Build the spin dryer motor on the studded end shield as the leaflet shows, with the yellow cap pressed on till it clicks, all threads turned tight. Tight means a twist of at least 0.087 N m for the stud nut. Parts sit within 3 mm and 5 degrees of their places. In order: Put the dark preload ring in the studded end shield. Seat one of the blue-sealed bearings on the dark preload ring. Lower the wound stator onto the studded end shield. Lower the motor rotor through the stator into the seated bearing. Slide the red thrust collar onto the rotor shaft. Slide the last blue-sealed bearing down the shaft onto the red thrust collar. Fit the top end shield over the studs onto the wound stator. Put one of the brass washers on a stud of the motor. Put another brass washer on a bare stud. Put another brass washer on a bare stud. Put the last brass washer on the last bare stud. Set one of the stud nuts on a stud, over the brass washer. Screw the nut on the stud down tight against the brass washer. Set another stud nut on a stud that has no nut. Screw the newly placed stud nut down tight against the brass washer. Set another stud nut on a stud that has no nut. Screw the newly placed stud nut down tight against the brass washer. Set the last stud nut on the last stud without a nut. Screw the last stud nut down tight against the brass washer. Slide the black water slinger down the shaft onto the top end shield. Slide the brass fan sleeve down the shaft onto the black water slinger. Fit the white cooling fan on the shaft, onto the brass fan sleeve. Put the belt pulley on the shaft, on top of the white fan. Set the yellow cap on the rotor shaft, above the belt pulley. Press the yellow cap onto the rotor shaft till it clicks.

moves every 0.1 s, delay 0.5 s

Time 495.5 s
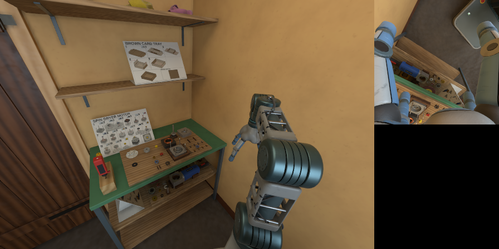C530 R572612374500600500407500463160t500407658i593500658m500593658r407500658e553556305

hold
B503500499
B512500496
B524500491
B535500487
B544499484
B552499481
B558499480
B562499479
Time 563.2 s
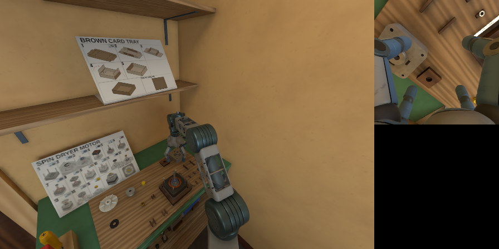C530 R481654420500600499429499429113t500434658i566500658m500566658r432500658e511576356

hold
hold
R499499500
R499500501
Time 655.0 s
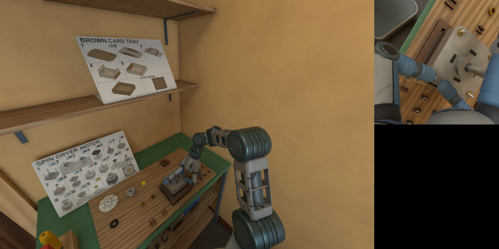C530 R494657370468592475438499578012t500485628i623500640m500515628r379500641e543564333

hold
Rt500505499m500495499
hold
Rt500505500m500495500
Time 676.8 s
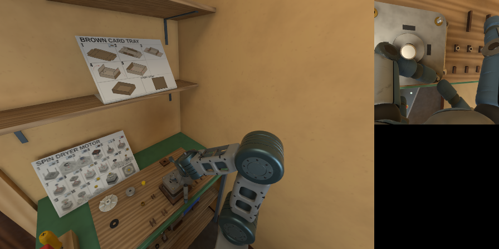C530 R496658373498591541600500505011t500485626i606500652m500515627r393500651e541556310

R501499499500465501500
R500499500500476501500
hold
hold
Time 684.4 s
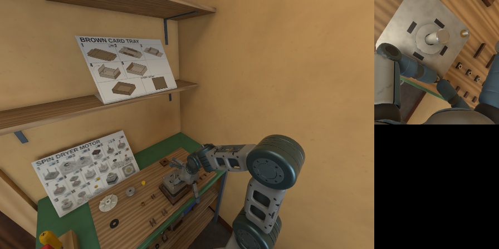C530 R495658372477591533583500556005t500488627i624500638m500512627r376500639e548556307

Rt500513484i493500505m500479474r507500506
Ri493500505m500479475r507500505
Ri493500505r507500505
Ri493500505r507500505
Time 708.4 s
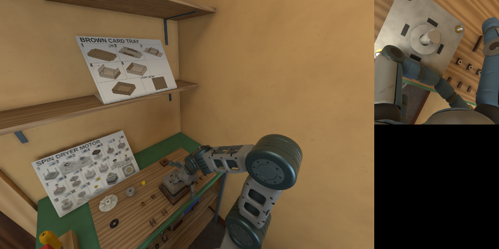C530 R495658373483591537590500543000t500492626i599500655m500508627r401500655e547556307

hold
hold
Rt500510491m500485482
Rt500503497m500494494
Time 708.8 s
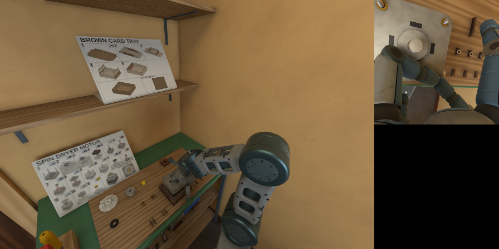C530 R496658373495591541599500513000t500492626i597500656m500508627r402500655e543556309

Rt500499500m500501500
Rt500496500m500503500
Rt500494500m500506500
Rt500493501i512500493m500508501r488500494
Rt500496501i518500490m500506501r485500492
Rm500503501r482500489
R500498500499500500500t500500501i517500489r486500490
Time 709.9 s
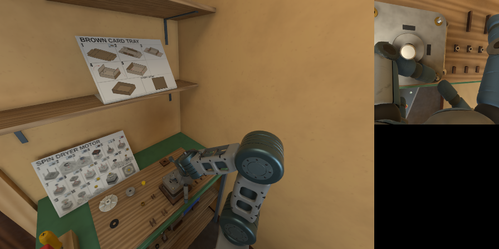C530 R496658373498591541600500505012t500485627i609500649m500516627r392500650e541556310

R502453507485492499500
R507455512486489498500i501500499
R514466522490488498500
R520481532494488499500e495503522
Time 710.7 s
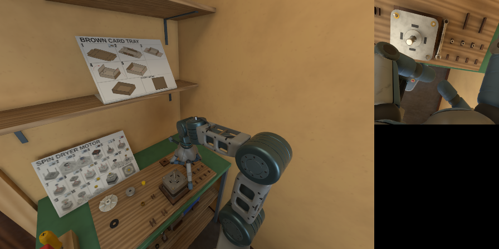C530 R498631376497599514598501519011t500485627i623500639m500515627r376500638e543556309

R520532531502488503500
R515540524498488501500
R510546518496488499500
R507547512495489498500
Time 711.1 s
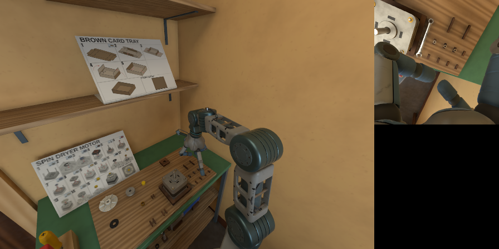C530 R508632391493599512593502536011t500485627i624500638m500515627r376500638e542557318

R504544507495489498500
R502539504496490498500
R500531501497493498500
R500522500498495498500
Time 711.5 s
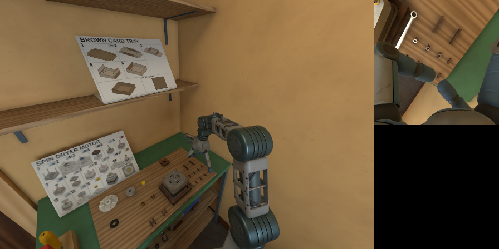C530 R516647403488599510585505553011t500485627i624500638m500515627r376500638e543561329

R500512501
hold
hold
hold
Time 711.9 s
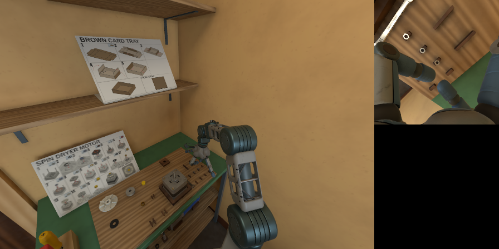C530 R517666406490599500576507565011t500485627i624500638m500515627r376500638e541568342

R500510499
R500520499e501509506
R499521500
R500516500
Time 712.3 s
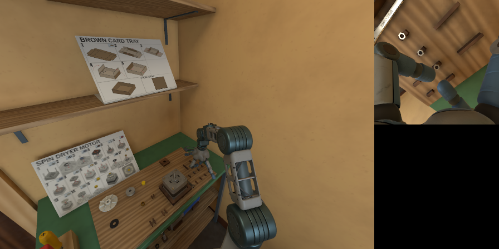C530 R517670406491600499574507567011t500485627i624500638m500515627r376500638e539571346

R500509500
hold
hold
hold
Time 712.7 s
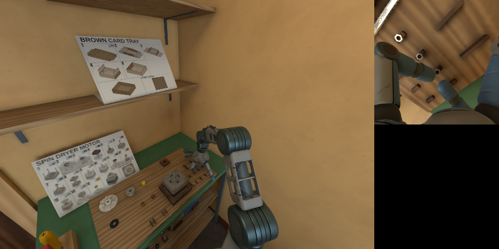C530 R517674406491600499574507567011t500485627i624500638m500515627r376500638e540572347

R500500500500499500500t500505500m500495500
hold
Rt500505500m500495500
Rt500505500m500495500
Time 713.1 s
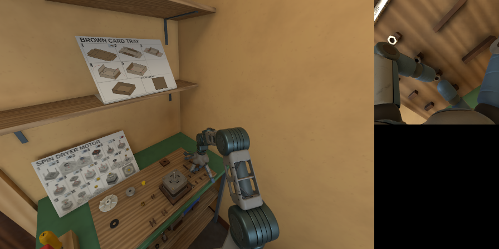C530 R517679406491600499574507567011t500485627i624500638m500515627r376500638e539574349

Rt500505500m500495500
Rt500501498m500499498
R500500500t500501496i497500503m500497496r503500503
R500492500i494500505r506500505
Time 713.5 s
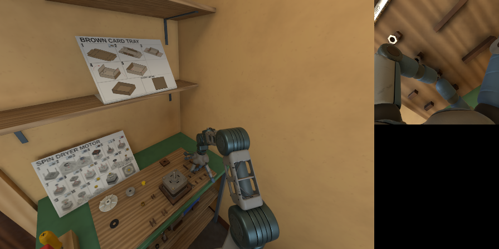C530 R517679406491600499573507568003t500489628i624500638m500511627r376500638e539574349

R499481499500499500500t500501498i493500506r507500506
R497470498500493500500i494500505r506500505
R493463495500485499500i493500505r507500505
R482463488500476499500
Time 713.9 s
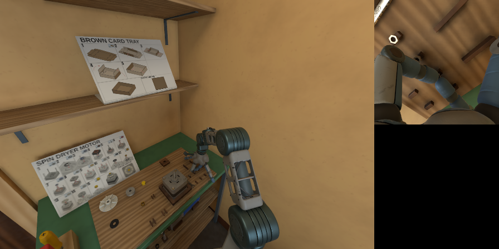C530 R517678406491600499573507568001t500490629i624500638m500511629r376500638e539574349

R471467481500468498500
R464474477501464498500i495500503r505500504
R461479475501463499500i495500503r505500504
R460481473501463499500
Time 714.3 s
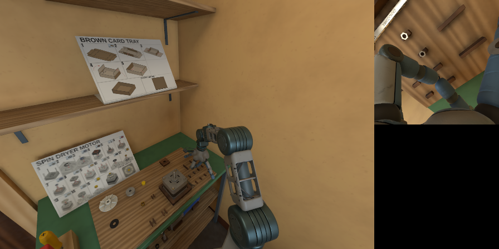C530 R517669406492600498568507573002t500490627i617500644m500510628r383500644e540571346

R460482473501464498500i497500502r498500498
R459482473501464498500r494500496
R460482474501464499500e486499490
R460483473501464500500r501500500
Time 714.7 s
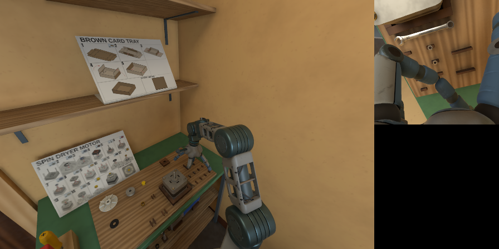C530 R504656397495600497526504596002t500489627i611500648m500510628r389500649e536566339

R461486473501465500500t500501500r501500500
R464497476501467500500
R470510480501470500500r504500502
R482518487501476500500
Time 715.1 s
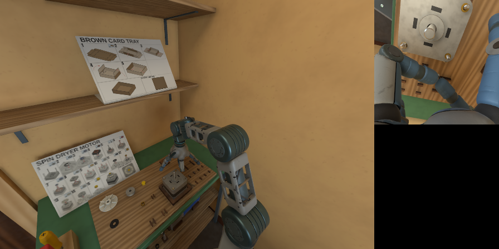C530 R486647386499600497471502596002t500489627i607500651m500510628r388500648e529563332

R492519495500482500500
R498513499500491500500
hold
hold
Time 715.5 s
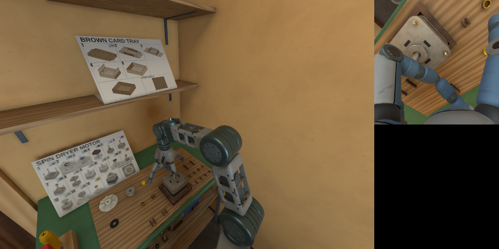C530 R470644375500600499428500569002t500489628i607500651m500510627r388500648e523562328

hold
R500500500t500502498r501500501
R500502500
R500504500
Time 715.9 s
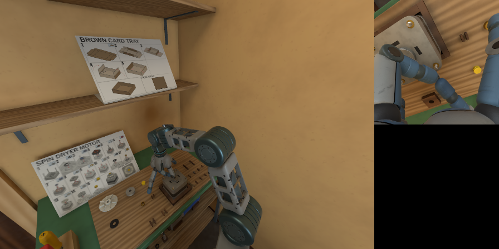C530 R467651373500600500414501551002t500489628i607500651m500510627r392500650e519563329

R500505500
R501505500
R501506500
R500506500
R500506500
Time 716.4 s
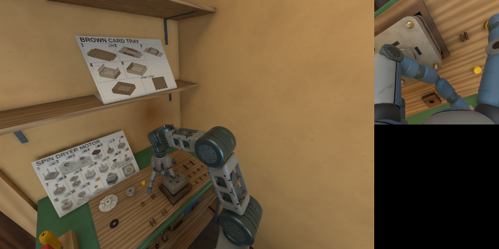C530 R467650373500600500414500552002t500489628i607500651m500510627r393500650e519563329

R500505499
R500505500
R500505500
R500504500
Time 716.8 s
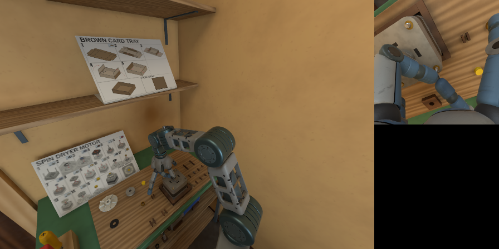C530 R467653373500600500415500552002t500489628i607500651m500510627r393500651e519564329

hold
hold
R500500500500499500500m500498499
Rt500501499m500499500
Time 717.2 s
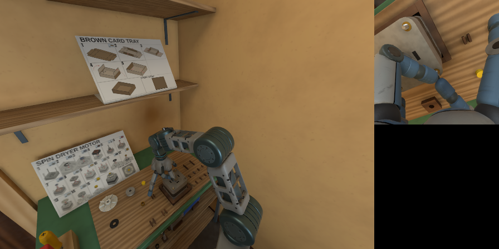C530 R467656373500600500414500552002t500489628i607500651m500510627r393500651e518564330

Rt500499500m500501500
Rt500497500m500502499
R500500500502500499500t500495500m500505499
R500501500510500494500i507500495m500505500r493500495
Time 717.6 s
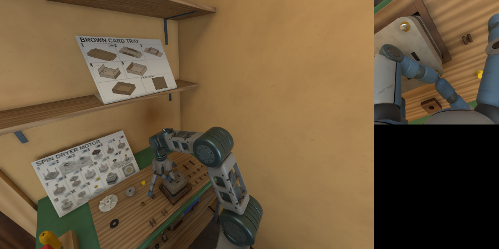C530 R467657373500600500415500552002t500489628i607500651m500510627r393500651e518564330

R499502499519500489500i512500492r488500492
R499501500524500487500i512500491r487500491
R500501501523500486500i510500492r490500492
R501500501515500491500i507500494r494500494
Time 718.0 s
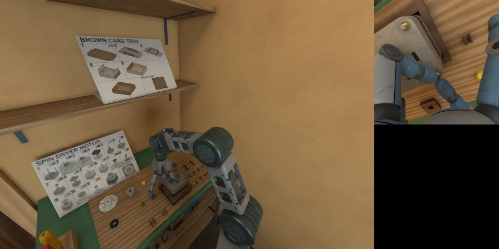C530 R467657373500600500414500551003t500488628i607500651m500511627r393500651e518564330

R500500500507500496500r496500496
hold
hold
Rr499500499
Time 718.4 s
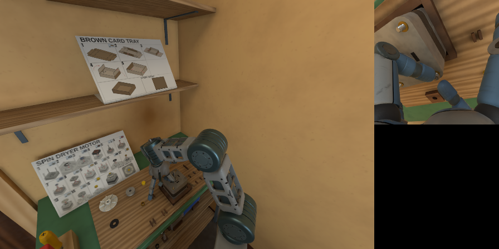C530 R467657374513597522414499551012t500484628i617500644m500515627r383500644e512563324

hold
Rt500505500m500495501
R500499499500501500500
Rt500505500m500495500
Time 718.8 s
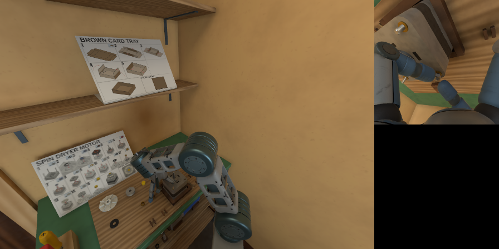C530 R467657374520591535414500551012t500484628i623500639m500515627r377500639e506564321

R499500500500500500500t500505500m500495500
R499500500500508500500t500505500m500495500
R500500500500524500500t500501498m500499498
R500501501500540500500t500502495i496500503m500495493r502500502e472516513
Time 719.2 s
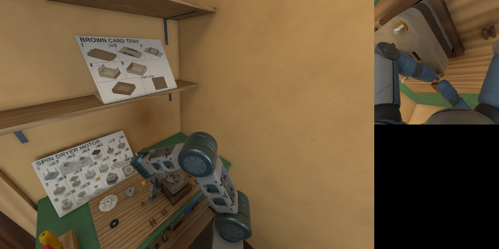C530 R467657374521591535414500551008t500486628i624500638m500514628r376500638e506564321

R501502501500552500500t500504493i493500506m500492490r506500505
R501501500500558500500t500506494m500491491r507500506
R501500499499559500500i493500505r507500506
R500500499500559500500i493500505r507500505
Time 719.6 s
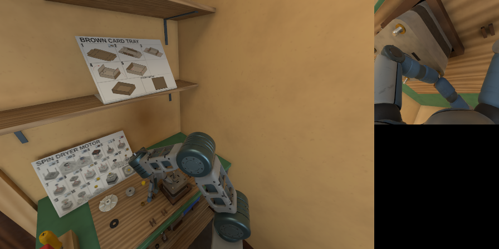C530 R467657374524591533420499560001t500490630i624500638m500511630r376500638e505564322

R501500499500559500500i493500505r507500505
R501500499500559500500i493500505r507500505e499527526
R501501498500558500500t500505495i493500505r507500505
R500501499500559501500i493500504r507500505e521530518
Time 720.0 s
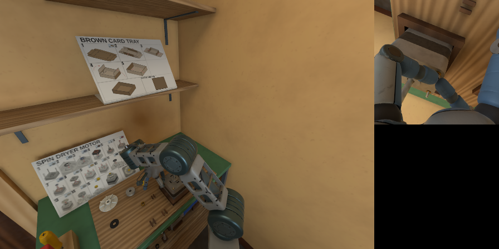C530 R468657373539591511475500597002t500490627i618500643m500510628r380500642e492572329

R500501499500559501500i493500504r506500504e532532511
R500500498499545500500i493500504r503500501e526527505
R500500498499521500500i493500503r500500499
R500500498500505501500r500500499
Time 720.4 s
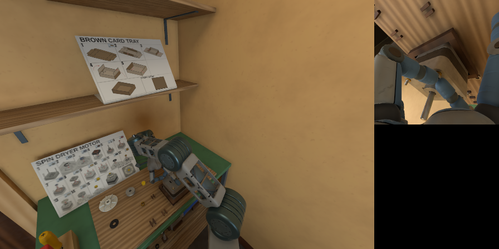C530 R468657372530591473568499573001t500490627i610500649m500511628r389500649e488581341

Rr505500502
Ri499500501r507500504
Rt500503498m500495496r503500502
Rt500501500i501500500m500501500r496500498
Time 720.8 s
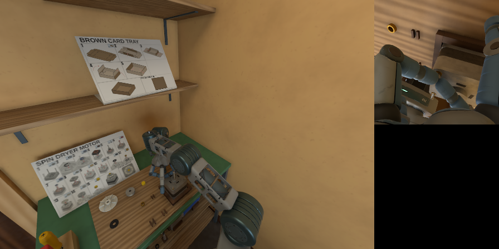C530 R466658371504591459600499508001t500490627i602500654m500511628r396500653e497594346

R500500499500492500500t500498500m500502500r495500497
R500500498500481500500t500495500m500505500
R501500499500467500500
R503499500501452500500i503500498r497500498
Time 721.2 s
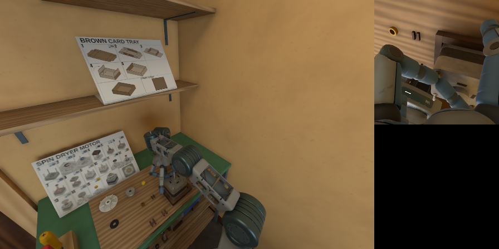C530 R467658371502591459600500506001t500490627i598500655m500511628r400500654e499595346

R502499500501444500500i514500492r490500494
R501498500501443500500t500499500i515500491r488500492
R501499500501443500500i515500491r488500492
R501499500501442500500i514500490r489500492
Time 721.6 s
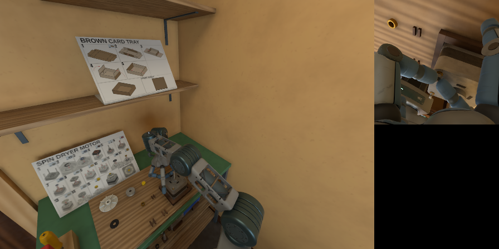C530 R467658371510591460597500525007t500487627i599500655m500514628r395500652e497594346

R501499501501441500500i511500491r492500493
R501499503501440499500e511485473
R500499503501440499500
R498500501501441500500i502500498
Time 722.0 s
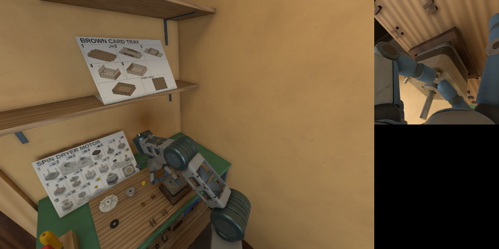C530 R468658372535591480548501588012t500485627i611500649m500516628r386500646e493580340

R498500500501442500500r499500499
R499500500501442500500
R499500499501452500500
R500500499500476501500
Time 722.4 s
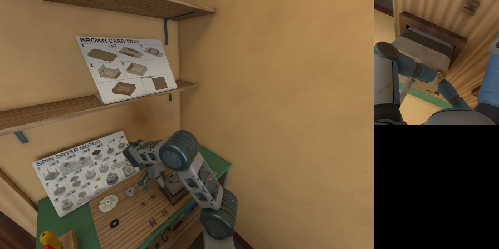C530 R469657373537592515461501592012t500484627i623500640m500516628r377500639e492567329

R499500500500494501500
R499500500
hold
Rt500505500m500495499
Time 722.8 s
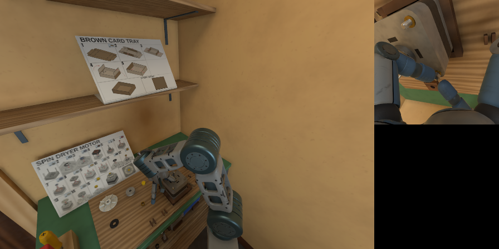C530 R467657374516591537407501538012t500484627i624500638m500516628r376500639e508560321

hold
Rt500505500m500495500
R501500500t500505500m500495500
R500500500500506500500t500499500m500495500
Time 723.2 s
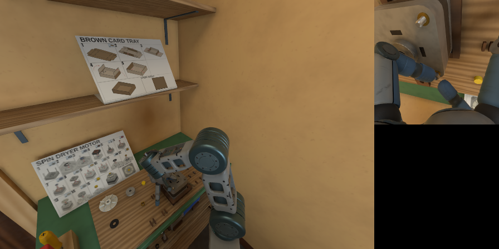C530 R467657374507591540401500517012t500484627i624500638m500516628r376500638e514559319

R500500500500517500500t500501499m500499499
R500501501499531500500t500503496i498500502m500495495r502500502
R501501501499546500500t500506495i495500505m500493492r505500505
R501501500500556499500t500506494i493500506m500491491r507500506
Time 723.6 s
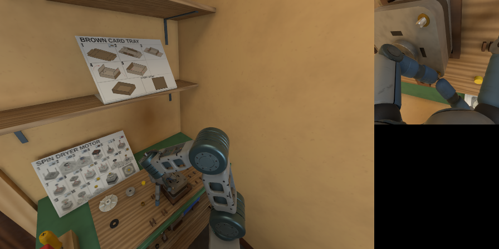C530 R467657374507591540401500517003t500489628i624500638m500511627r376500638e513559319

R500500500500559499500i493500506r507500506
R500500500500559500500t500506495i493500506r507500506e469520523
R501500499501559500500i493500505r507500505
R501501499500557500500i494500504r506500504
